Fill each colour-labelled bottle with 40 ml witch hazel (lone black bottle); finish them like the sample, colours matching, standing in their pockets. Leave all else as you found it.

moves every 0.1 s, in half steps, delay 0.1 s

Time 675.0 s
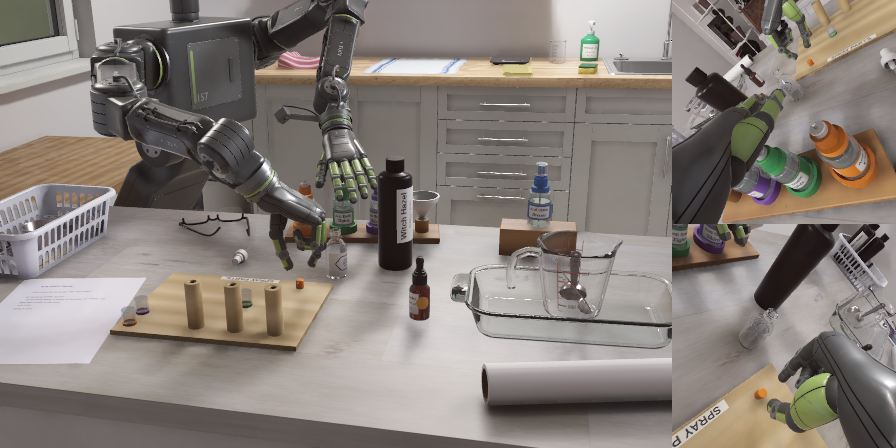C519 R481615536500600500598499521011t514528625i515565625m507544574r490540566l479539559e406561581 L499614606504599485484516597029t556396574i527357597m505347602r483355597l460378585e503524697

hold
hold
hold
hold
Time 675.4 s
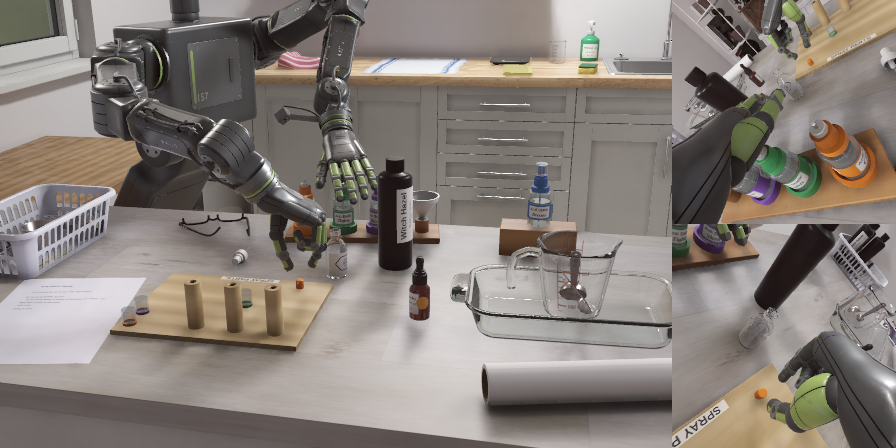C519 R481615536500600500598499521011t514528625i515565625m507544574r490540566l479539559e406561581 L499614606504599485484516597029t556396574i527357597m505347602r483355597l460378585e503524696

hold
hold
L498500502
L498502502e506512499
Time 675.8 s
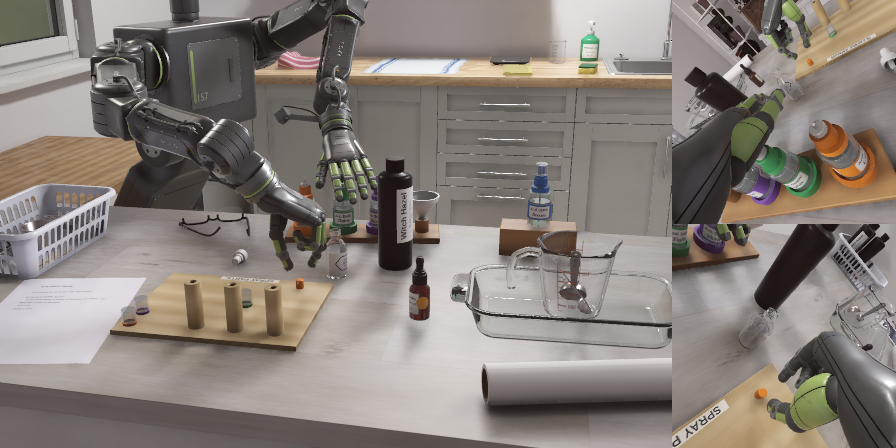C519 R481615536500600500598499521011t514528625i515565625m507544574r490540566l479539559e406561581 L499614606504599485484516597029t556396574i527357597m505347602r483355597l460378585e503524696

L499506504e510518501
L500506504e510518501
L499506504e510518501
L500506504e510518501
